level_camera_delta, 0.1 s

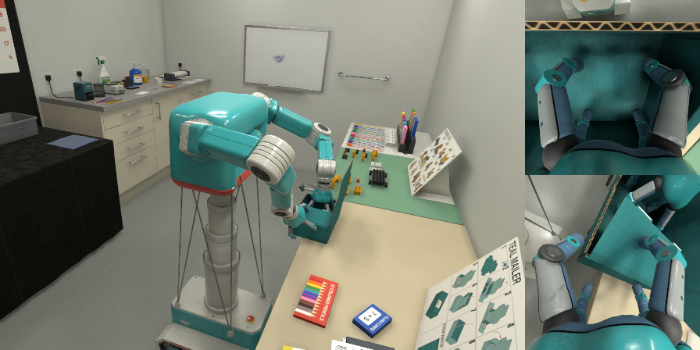R 180 669 1058, 42 69 59, 81 1 -58, 100, tips 0 -57 123, 52 0 124, 0 56 123, -56 0 123. L 279 716 1201, 0 100 0, -37 0 93, 100, tips 0 57 123, 57 0 123, 0 -57 123, -57 0 123. Base. Camera 1511, 2 41 91, 100 -5 0

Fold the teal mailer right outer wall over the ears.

R502501500482501513500t500500501i500500500m500500500r500500500 L500508502501500499499i496500501m500500501r503500501 B500500500
